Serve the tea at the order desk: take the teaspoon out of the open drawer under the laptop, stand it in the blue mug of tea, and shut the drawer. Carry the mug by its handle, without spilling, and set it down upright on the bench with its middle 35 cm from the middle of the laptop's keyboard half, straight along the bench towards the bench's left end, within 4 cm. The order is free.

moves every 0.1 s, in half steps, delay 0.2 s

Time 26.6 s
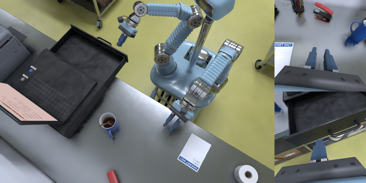C566 R460747430445565447430500571000e568732467 L523738307445562444429500570025e605721400

R468498454499500503500
R462498443497500504500
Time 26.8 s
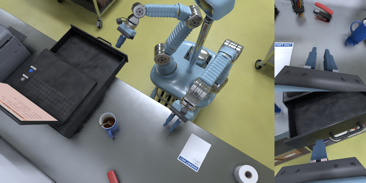C566 R458747427445565447430500571000e567731466 L523738307445562444429500570025e605721400

R457496434
R453496426496500502500
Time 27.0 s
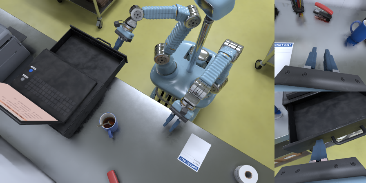C566 R454747422445564447430500571000e564729465 L523738307445561444429500570025e605721400

R450496420496500505500
R449496419496500505500
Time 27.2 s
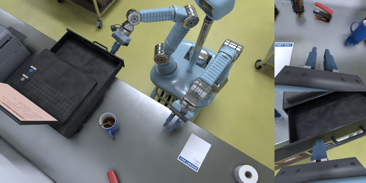C566 R450747415445563446430500572000e560727463 L523738307445561444429500570025e605721400

R450496420496500505500
R452496424496500505500
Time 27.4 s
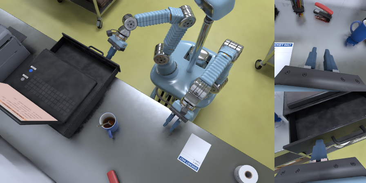C566 R444747407444562446430500572000e555725460 L523738307445561444429500570025e605721400

R454496427496500505500
R458496436
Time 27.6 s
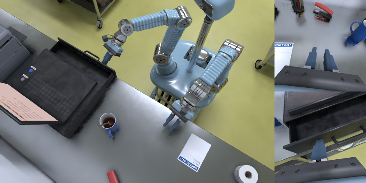C566 R439747398443561445430500572000e549723458 L523738307445561444429500570025e605721400

R467496447496500502500
R476496461
